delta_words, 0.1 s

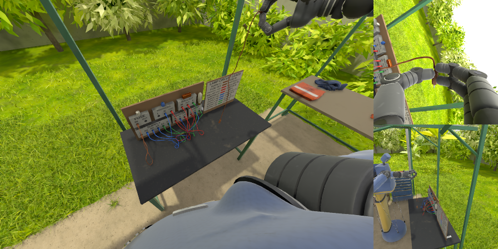R 294 82 654, -75 17 64, 17 -88 44, 1, tips 0 -14 159, 15 8 160, -15 12 160. Base. Head -23 49. Camera 919, 0 75 66, 100 1 0

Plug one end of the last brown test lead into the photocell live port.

R left 30 down 49 near 29 ccw 4 tipright 4 close 1t500520486i500485489m500482489 B500500500
